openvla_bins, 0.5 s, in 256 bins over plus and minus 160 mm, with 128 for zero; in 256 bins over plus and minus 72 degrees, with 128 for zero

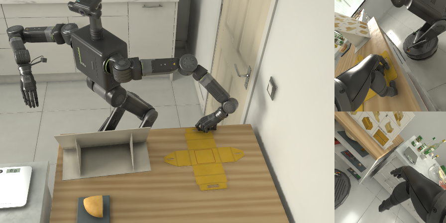R -702 -73 1986, -5 72 69, 34 66 -67, 96, tips 15 -12 123, 21 106 124, 4 106 125, -13 107 122, -28 104 102. L 209 106 2042, -4 72 69, 99 -5 12, 23, tips 17 -20 107, 17 -71 107, 6 -45 62, -10 -42 56, -22 -42 51. Base. Camera 1466, 5 -73 -69

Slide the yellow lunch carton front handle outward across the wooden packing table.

128 128 128 128 128 128 255 128 128 128 128 128 128 128 128 128 128 128 128 128 128 128 128 127 128 128 128 128 98 126 133 129 127 121 128 128 129 136 128 130 134 128 129 133 128 128 128
